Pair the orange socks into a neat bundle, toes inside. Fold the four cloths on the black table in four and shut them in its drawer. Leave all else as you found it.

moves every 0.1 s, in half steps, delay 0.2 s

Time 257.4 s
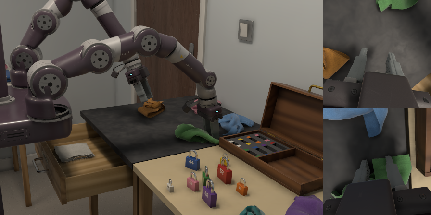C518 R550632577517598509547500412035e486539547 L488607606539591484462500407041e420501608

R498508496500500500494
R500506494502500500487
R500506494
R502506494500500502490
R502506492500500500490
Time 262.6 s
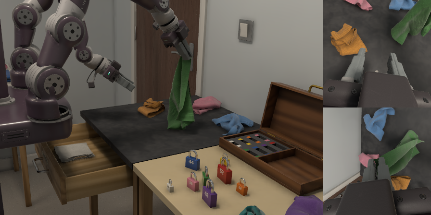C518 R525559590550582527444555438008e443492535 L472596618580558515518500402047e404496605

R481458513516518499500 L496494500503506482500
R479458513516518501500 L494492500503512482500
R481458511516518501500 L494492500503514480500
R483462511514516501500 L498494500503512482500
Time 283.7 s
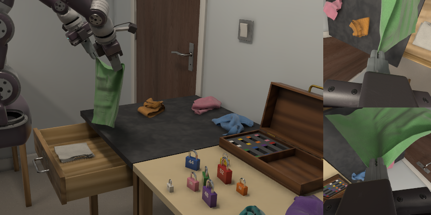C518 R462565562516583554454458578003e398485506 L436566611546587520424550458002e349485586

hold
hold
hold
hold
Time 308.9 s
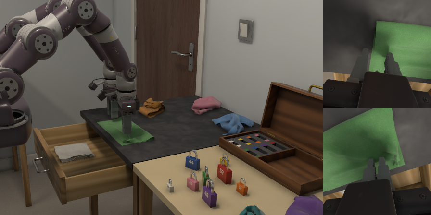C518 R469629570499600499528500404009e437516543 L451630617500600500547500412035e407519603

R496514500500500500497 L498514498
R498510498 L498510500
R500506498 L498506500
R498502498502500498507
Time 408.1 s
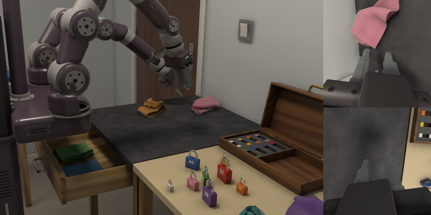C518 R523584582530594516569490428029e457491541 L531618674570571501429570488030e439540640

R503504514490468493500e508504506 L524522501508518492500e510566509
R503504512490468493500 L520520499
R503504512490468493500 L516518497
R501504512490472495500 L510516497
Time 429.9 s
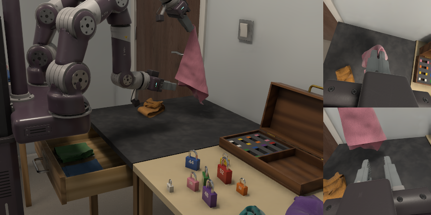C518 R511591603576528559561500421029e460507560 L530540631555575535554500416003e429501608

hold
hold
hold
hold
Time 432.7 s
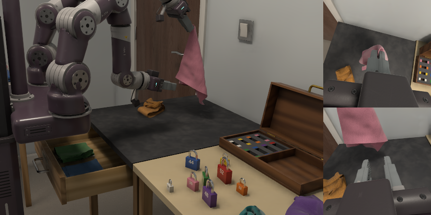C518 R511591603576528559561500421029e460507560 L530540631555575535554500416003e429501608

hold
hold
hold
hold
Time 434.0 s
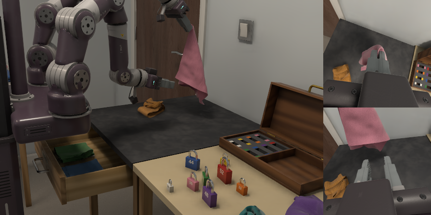C518 R509589608578529555557500418029e454506563 L528540636555575537564491423003e427501610

R484492529498508500500 L489498523490478491500
R484490531498508502500 L489498523490480491500
R484490531500508502500 L487498523488480491500
R484490529500508502500 L487496523488480491500
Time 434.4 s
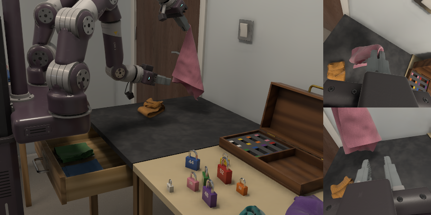C518 R506588615581530550553500415029e449505566 L526540641553575540574482435003e426501611

R484492529498506502500 L489498521490480491500
R484492529500506502500 L489498521490480491500
R484492529500508502500 L489498521490480493500
R484490529500508500500 L489498523490480493500
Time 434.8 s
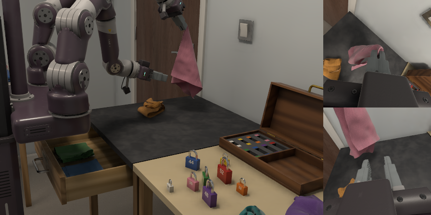C518 R503586622583531546548500412029e445505570 L524540646552575542582472450003e425500612

R484492529498506500500 L489498523488480491500
R486492527498506502500 L489498519490480491500
R491494516500504502500 L491498512494488494500
L496498502498496498500
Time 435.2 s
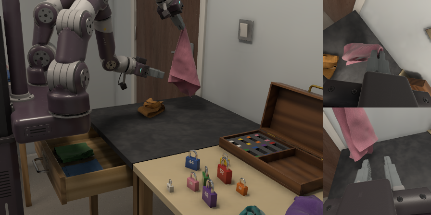C518 R500585628585532541543500410029e442506572 L522540651550575543586464463003e425500614

R498498498
hold
hold
hold
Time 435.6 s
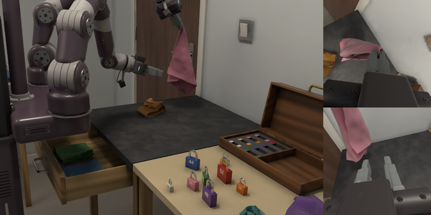C518 R499584630586533540542500409029e441506573 L521540653549575544587461469003e425500614

hold
hold
hold
hold
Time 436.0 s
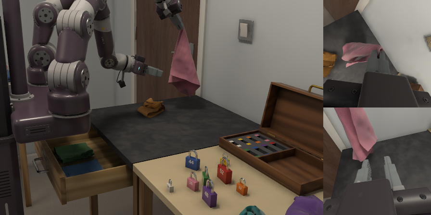C518 R499584630586533540542500409029e441506573 L521540653549575544587461469003e425500614

hold
hold
hold
hold
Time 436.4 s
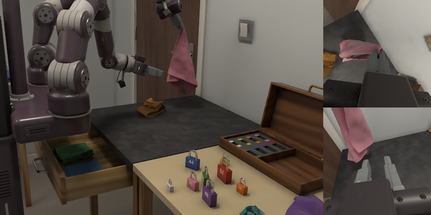C518 R499584630586533540542500409029e441506573 L521540653549575544587461469003e425500614

hold
hold
hold
hold
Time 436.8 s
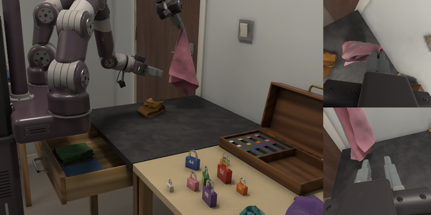C518 R499584630586533540542500409029e441506573 L521540653549575544587461469003e425500614

hold
hold
hold
hold
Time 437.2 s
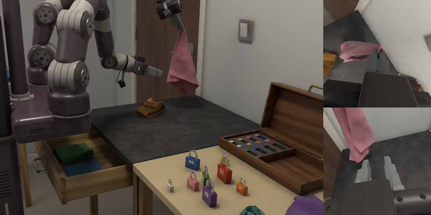C518 R499584630586533540542500409029e441506573 L521540653549575544587461469003e425500614

hold
hold
hold
hold
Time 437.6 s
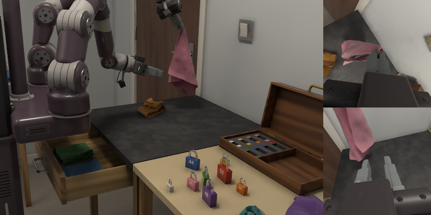C518 R499584630586533540542500409029e441506573 L521540653549575544587461469003e425500614

hold
hold
hold
hold
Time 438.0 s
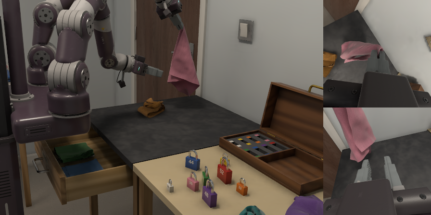C518 R499584630586533540542500409029e441506573 L521540653549575544587461469003e425500614

hold
hold
hold
hold
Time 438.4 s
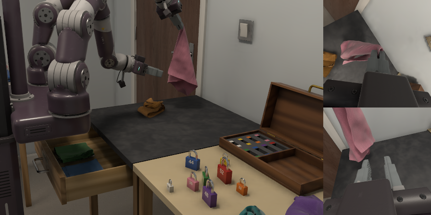C518 R499584630586533540542500409029e441506573 L521540653549575544587461469003e425500614

hold
hold
hold
hold
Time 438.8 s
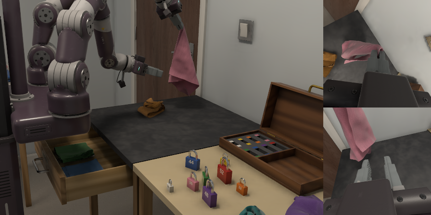C518 R499584630586533540542500409029e441506573 L521540653549575544587461469003e425500614

hold
hold
hold
hold
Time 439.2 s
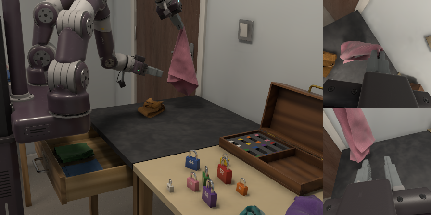C518 R499584630586533540542500409029e441506573 L521540653549575544587461469003e425500614

hold
hold
hold
hold
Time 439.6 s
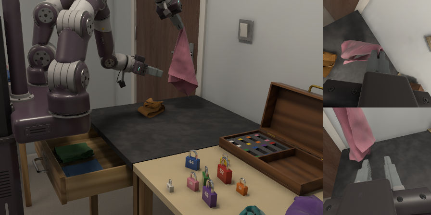C518 R499584630586533540542500409029e441506573 L521540653549575544587461469003e425500614

hold
hold
hold
hold
hold
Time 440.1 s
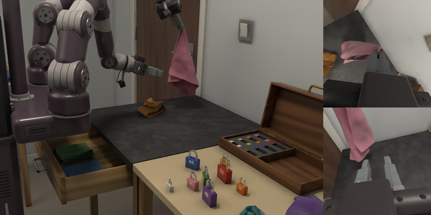C518 R499584630586533540542500409029e441506573 L521540653549575544587461469003e425500614

R499494510488504497500
R499492524476508497497
R500494528472508496500
R502496526472508496500
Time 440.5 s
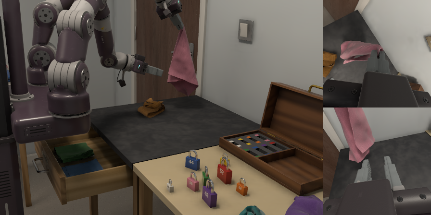C518 R500584632587534536540494409029e441506574 L521540653549575544587461469003e425500614

R503496524472510496500
R505498522472508496500
R507498520472508496500
R509498519472508496500
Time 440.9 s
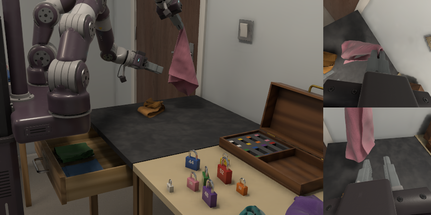C518 R501583639590539520533471410026e440511581 L521540653549575544587461469003e425500614

R511500519484504497500
R513502519
R517502517500500500500
R519504515
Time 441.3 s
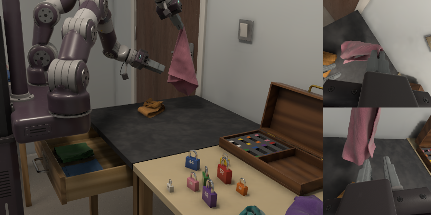C518 R503584643591539512529459413026e441515585 L521540653549575544587461469003e425500614

R511502511
hold
hold
hold
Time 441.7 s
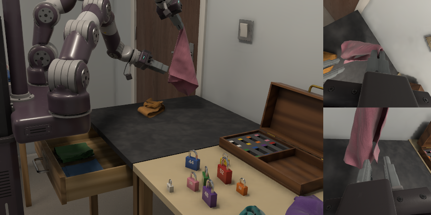C518 R506585646591539512529459413026e443518587 L521540653549575544587461469003e425500614

hold
hold
R500498496
hold
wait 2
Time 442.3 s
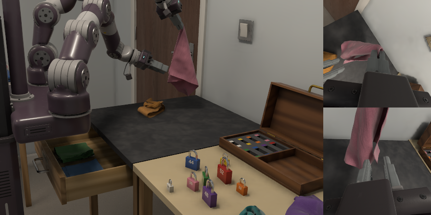C518 R506585646591539512529459414026e443518587 L521540653549575544587461469003e425500614

R518504501500500500497
R536510504500500500496
R534512504
R522508501
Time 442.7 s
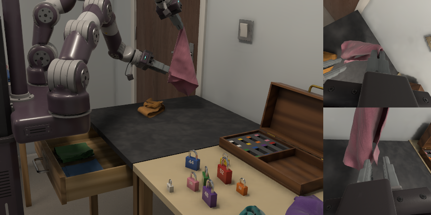C518 R509585647591539512529459414022e444519587 L521540653549575544587461469003e425500614

hold
R500498498
hold
R498498498500500500478
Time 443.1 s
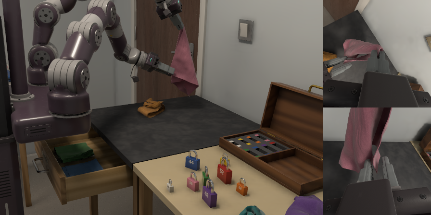C518 R513587647591539512529459414022e447521588 L521540653549575544587461469003e425500614

hold
hold
hold
hold
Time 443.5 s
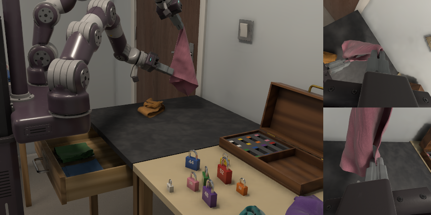C518 R513587647591539512529459414002e447521588 L521540653549575544587461469003e425500614

hold
R500498498
hold
hold
hold
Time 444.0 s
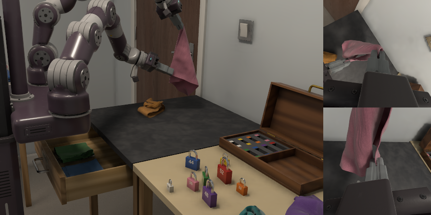C518 R513587647591539512529459414002e447521588 L521540653549575544587461469003e425500614

hold
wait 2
R501492486502490498500 L498496498506510504500
R502486474502480498500 L496492498510518509500
R502482468502476500500 L492490496512520509500
